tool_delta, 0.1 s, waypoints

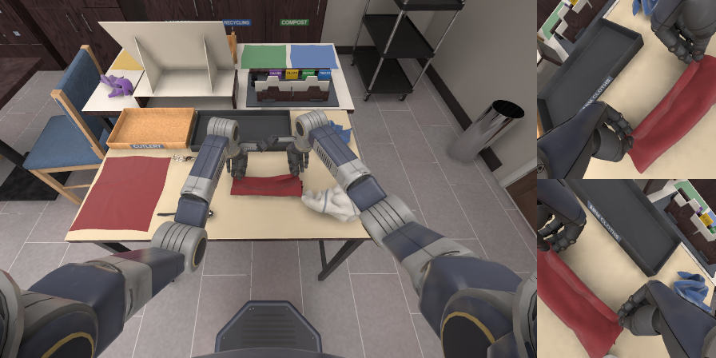R 92 662 474, 8 92 -39, -20 40 90, 0, tips 15 41 125, 23 51 126, 3 51 126, -13 47 122, -27 49 109. L -100 671 458, -8 92 -39, -18 -40 -90, 0, tips 15 -43 122, 21 -56 125, 4 -54 124, -13 -52 122, -27 -53 109. Base. Head 0 56. Camera 707, 0 83 56, 100 0 0

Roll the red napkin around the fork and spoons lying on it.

R498511505502500500500t502517494i498490496m501494497r500500500l500500500 L499492503497501500501t501492497i500506498m500501500r500499500l500500500 B500500500 E497499
